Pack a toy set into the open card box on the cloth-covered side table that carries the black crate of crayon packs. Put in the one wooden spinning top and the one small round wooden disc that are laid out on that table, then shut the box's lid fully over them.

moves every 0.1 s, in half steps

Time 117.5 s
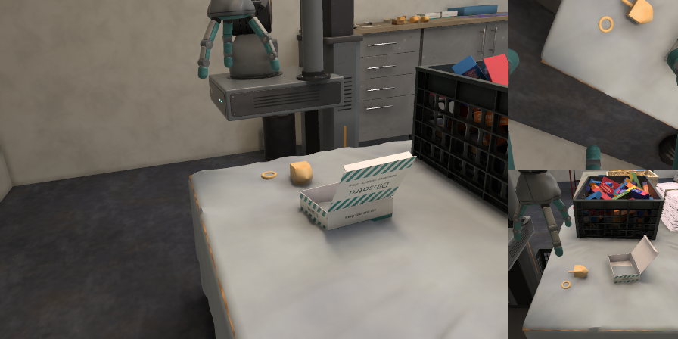C523 R488527468500600500525500403142t500418647i571541647m429541647e492412527

R499498503t500501500i499500500m501500500
R507504501500492500500t500512500i490494500m510494500
R521510498500480500500
R538520496500460500500t500511499i491495499m509495499
R552528496500442500500t500507499i491495499m509495499
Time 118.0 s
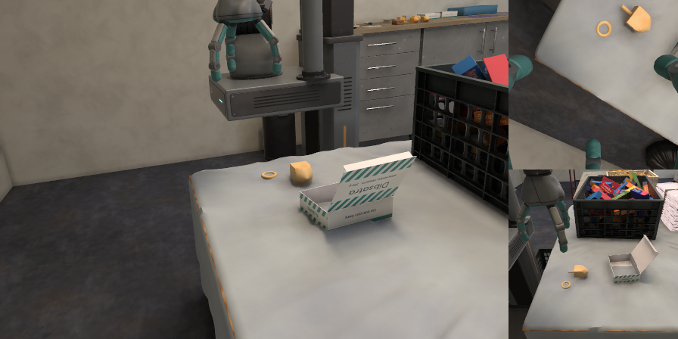C523 R492529468500600500538500407122t500431647i560534647m440534647e494413526

R558534495500428500500t500506500i490495500m510495500
R560536494499418498500t500505500i490494500m510494500
R555538494499414498500t500506500i489494500m511494500
R552538496499414498500t500507500i490494500m510494500
R547540496500414500500t500508500i490494500m510494500
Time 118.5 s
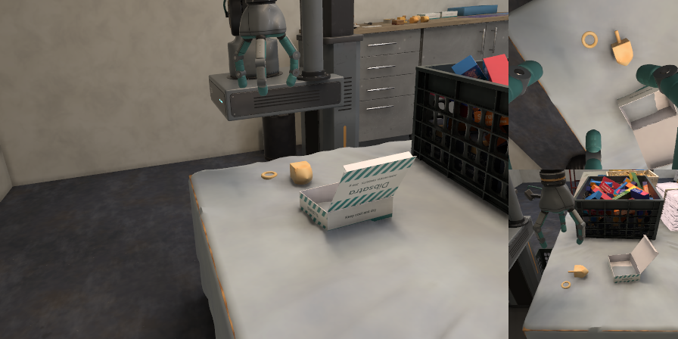C523 R504537466500600500583500444092t500441646i545526647m455526647e499416520

R545540495500414500500t500508500i490494500m510494500
R543542496500414500500t500508500i490494500m510494500
R540544495499414498500t500509500i496497500m504497500
R537548497499414498500t500509500i496497500m504497500
R535550498499412498500t500512500i497498500m503498500
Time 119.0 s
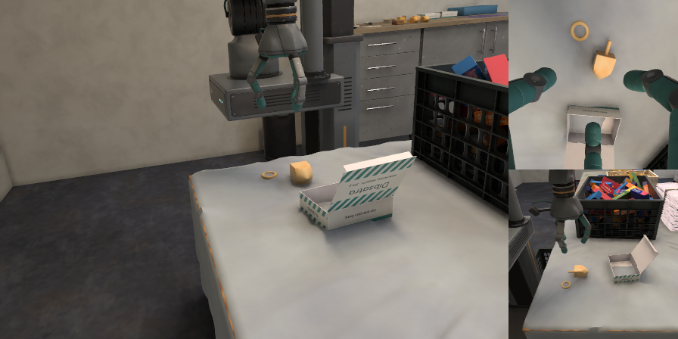C523 R513547465500600500600500503068t500454647i535520647m465520647e504420512

R530554498500414500500t500503500i494497499m506497499
R526560498500414500500t500512498i482490495m518490495
R521562498500422500500t500504499i495497499m505497499
R515560499499430498500t500513497i488493496m512493496
R509552500499444498500t500498501i509506502m491505502
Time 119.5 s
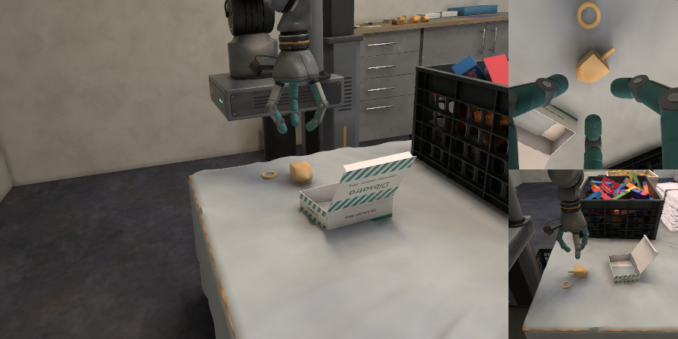C523 R518559464500600501583500556040t500467645i522513644m478513644e509428503

R505544502497458499500m491505502
R501530502498472501500
R501516502
R498506501500494500500i502501501
hold
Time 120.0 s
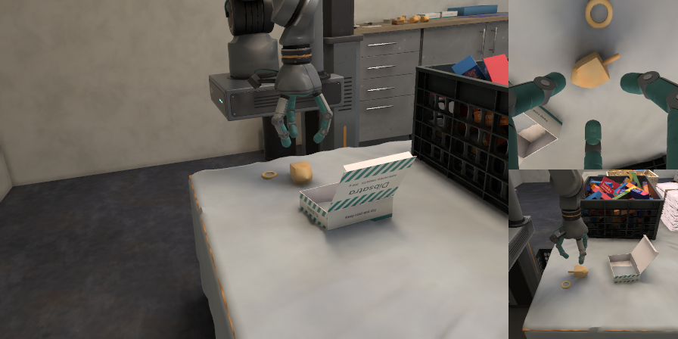C523 R519564464500600500572500569059t500462646i532519646m468518646e510431499

R498498501
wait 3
R499496503
R497496504
hold
hold
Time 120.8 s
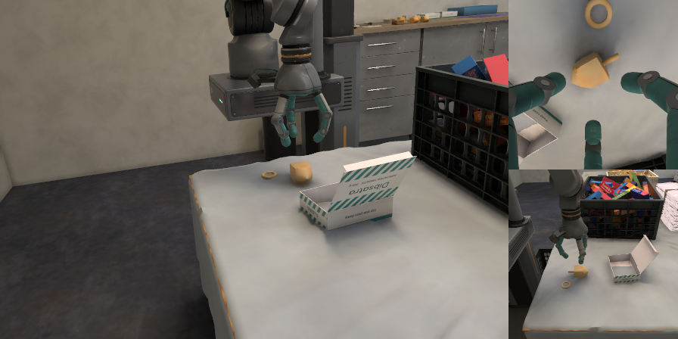C523 R518564464500600500572500569060t500462646i533519647m467519646e510431499

hold
R496518513
R494540523
R493566522500498500500
R496578513
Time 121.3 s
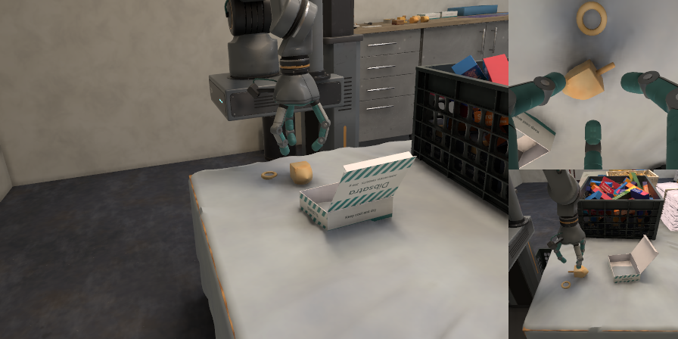C523 R518571467500600500572500569060t500462646i533519647m467519646e511434496

R498572505
R499556503
R499534503
hold
hold
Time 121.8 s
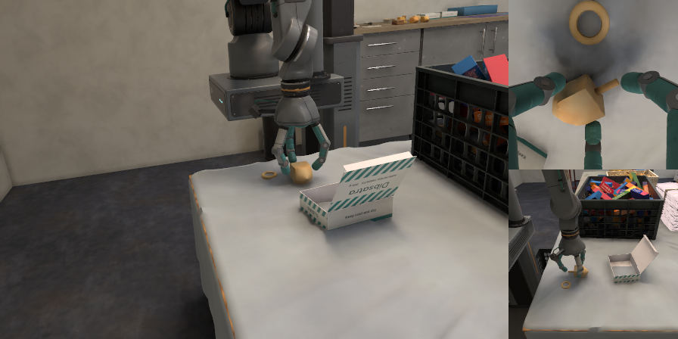C523 R518581467500600500572500570060t500462646i533519647m467519646e513442489

hold
hold
Rt500511500i490494500m510495500
Rt500512500
Rt500503500i498498499m501499500
Rt500504499i493496498m506496499
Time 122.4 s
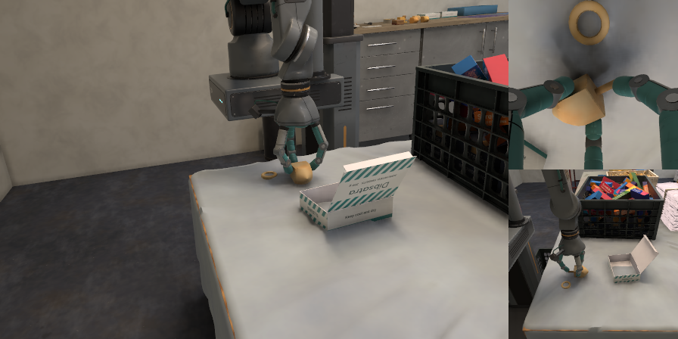C523 R518581467500600500572500570045t500470647i526515647m473516647e513443489

Rt500508497i488493495m512493495
Rt500514495i482490493m518489493
hold
Rt500513495m512487494
R498486501t500513496i497498500m509485495
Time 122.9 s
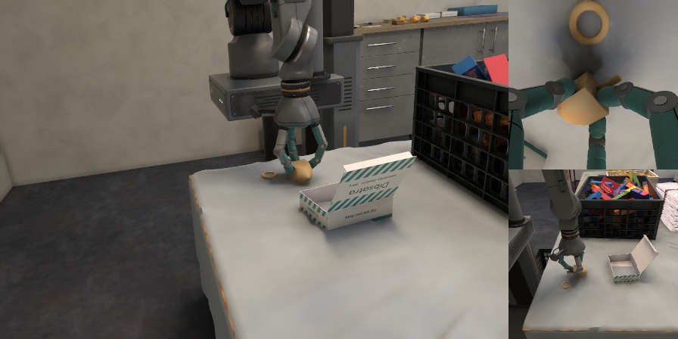C523 R518581467500600500572500570028t500473646i511507641m480517645e513443489

R498466501i498499500
R503438492499508498500t500512497m508485495
R510414479500516500500t500511497i500499500m507485495
R524408454500528500500t500509497i502500501m505486496
R538422425500538500500t500505498i507504503m501491498
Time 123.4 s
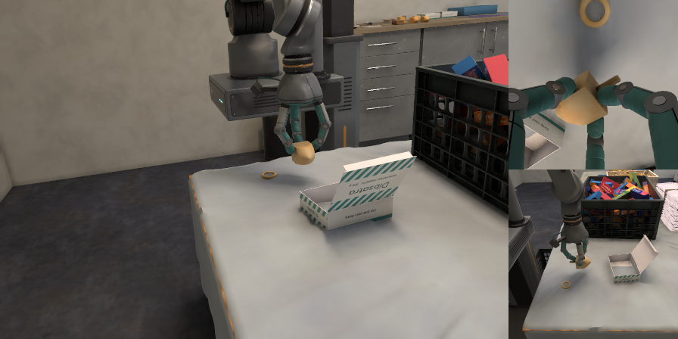C523 R520567463500600500579500562029t500472647i512507642m478515646e511434496

R550446400502544499500t500504499i507504503m500493499
R559470382502548499500t500503499i507504503m500495500
R564486378500548500500t500505499i503502501m503494499
R562496379499546498500t500504499m503495499
R556502390497542499500i501501500
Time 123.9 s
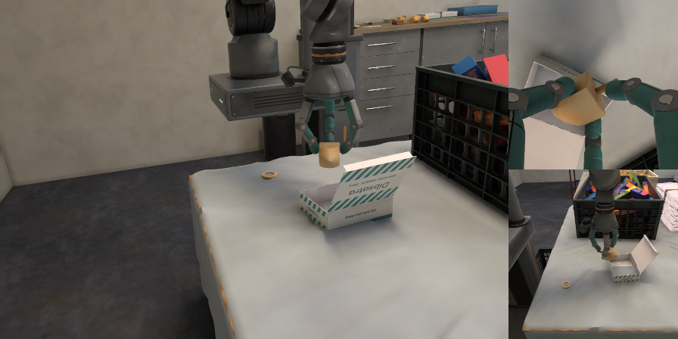C523 R532562438500600501595500533037t500472647i519511645m475514647e516441491

R549508403499534498500t500504498m504495498
R539514426497526499500t500505498i499499499m505494497
R524522450499516498500t500504498i501500500m504495498
R513522473497510499500i500499500m504495498
Rt500506498i498499499m506494497
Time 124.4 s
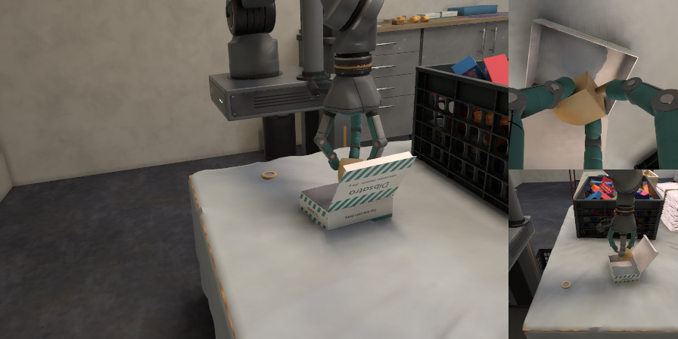C523 R538566425500600500598500518037t500471646i519511645m475514647e520453484

R501506497t500508497i495497498m509492496
Rt500510497i493496497m511491495
Rt500511496i493496497m512490495
R498498501t500512496i494497497m513488494
R498500501t500506498i503502501m505491497
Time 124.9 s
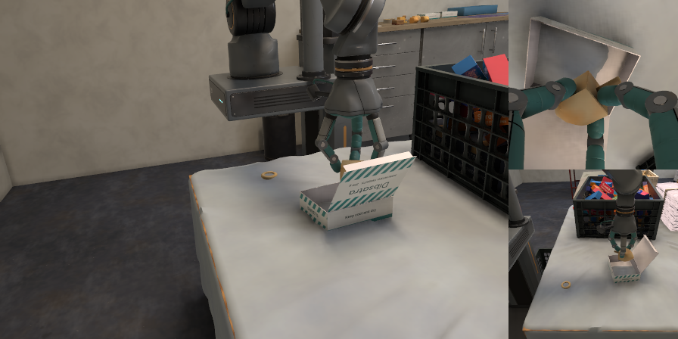C523 R539567425500600500599500517029t500473646i511506641m478516646e520453483

R500518500t500504499i506504503m502492499
R501538502500498500500i506503503m502491498
R501556502i504502502m502493499
R501562502i502501501
R499554503
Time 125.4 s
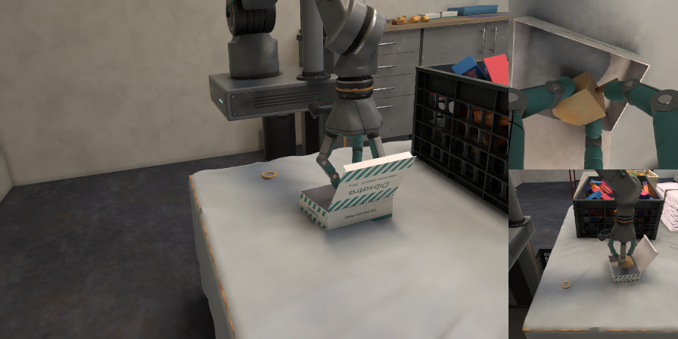C523 R539576425500600500598500518035t500472646i518510645m475515647e521459481

R499542503
R499524503
hold
R498502501
Rt500504499
hold
